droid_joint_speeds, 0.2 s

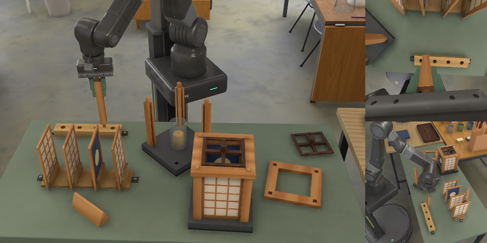R joints 58 31 90 0 59 -38, 246 -428 202, 0 0 -100, -35 -94 0, 22. Torso joints 479. Base. Camera 1502 -703 1013, -73 34 -60, 43 90 -2

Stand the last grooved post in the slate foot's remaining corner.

[-0.50, 0.03, -0.14, -0.02, 0.11, 0.05, 1.00, 0.000, 0.000, 0.000, 0.00]
